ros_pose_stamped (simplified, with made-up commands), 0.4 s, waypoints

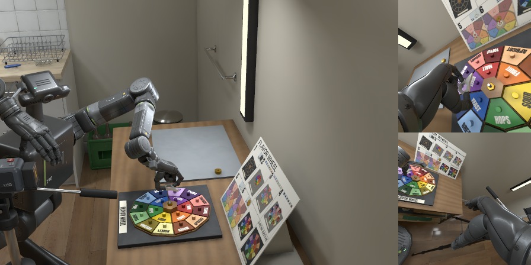R 266 -275 394, -1 1 -100, 100 0 -1, 96, tips 15 -12 123, 21 106 124, 4 106 125, -13 107 122, -28 104 102. L 502 121 75, 0 0 -100, -74 -67 0, 16, tips 17 -25 107, 17 -68 108, 6 -45 63, -10 -43 56, -22 -42 50. Base. Camera 1021 -1233 997, -25 87 -43, 96 28 -1
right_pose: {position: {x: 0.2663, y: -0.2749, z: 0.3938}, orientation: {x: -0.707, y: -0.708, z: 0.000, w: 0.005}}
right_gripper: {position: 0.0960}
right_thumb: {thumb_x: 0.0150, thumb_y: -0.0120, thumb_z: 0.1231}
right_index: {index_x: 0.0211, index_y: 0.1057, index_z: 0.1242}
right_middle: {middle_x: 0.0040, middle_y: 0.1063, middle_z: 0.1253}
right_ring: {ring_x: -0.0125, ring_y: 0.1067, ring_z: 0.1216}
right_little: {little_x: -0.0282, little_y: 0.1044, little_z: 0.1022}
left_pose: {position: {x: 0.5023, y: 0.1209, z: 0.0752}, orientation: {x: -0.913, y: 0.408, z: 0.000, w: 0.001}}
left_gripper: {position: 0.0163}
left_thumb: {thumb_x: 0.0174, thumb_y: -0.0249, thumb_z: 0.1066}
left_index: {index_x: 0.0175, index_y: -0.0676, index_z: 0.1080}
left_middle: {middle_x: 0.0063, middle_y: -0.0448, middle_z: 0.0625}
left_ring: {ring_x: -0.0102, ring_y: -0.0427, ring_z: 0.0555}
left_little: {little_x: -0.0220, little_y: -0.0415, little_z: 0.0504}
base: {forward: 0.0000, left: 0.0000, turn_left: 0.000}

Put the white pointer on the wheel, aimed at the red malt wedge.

right_pose: {position: {x: 0.2665, y: -0.2753, z: 0.3934}, orientation: {x: -0.707, y: -0.708, z: 0.000, w: 0.005}}
right_thumb: {thumb_x: 0.0149, thumb_y: -0.0120, thumb_z: 0.1231}
left_pose: {position: {x: 0.5186, y: 0.0809, z: 0.0738}, orientation: {x: -0.989, y: 0.151, z: 0.002, w: 0.001}}
left_gripper: {position: 0.0011}
left_thumb: {thumb_x: 0.0164, thumb_y: -0.0279, thumb_z: 0.1056}
left_index: {index_x: 0.0185, index_y: -0.0616, index_z: 0.1050}
left_middle: {middle_x: 0.0064, middle_y: -0.0448, middle_z: 0.0624}
left_ring: {ring_x: -0.0103, ring_y: -0.0430, ring_z: 0.0553}
left_little: {little_x: -0.0214, little_y: -0.0411, little_z: 0.0508}
